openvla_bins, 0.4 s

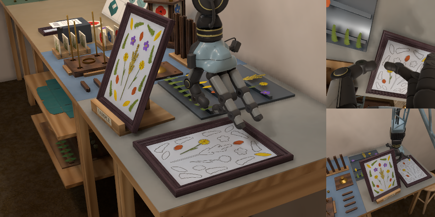R 116 0 1142, 5 91 41, 62 29 -73, 18, tips 0 -22 158, 30 122 159, 0 19 160, -30 124 157. Camera 560, -4 -90 -44

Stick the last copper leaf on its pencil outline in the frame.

147 92 189 133 153 142 30 128 128 128 128 128 128 128 128 128 128 128 128
